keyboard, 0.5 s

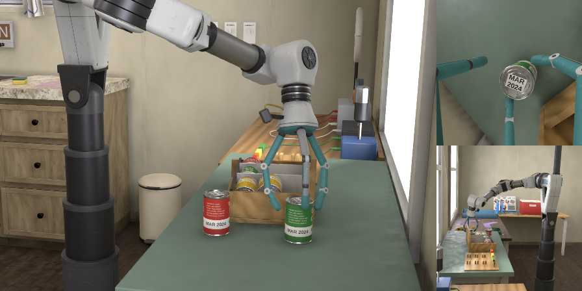R 164 360 1105, 2 94 -35, -6 35 93, 78, tips 0 -45 199, 39 22 199, -40 23 199. Base. Camera 441, 0 21 98, 100 -1 0

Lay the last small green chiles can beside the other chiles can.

> x21 thumb 0 8 0 index -7 -3 0 middle 6 -4 0
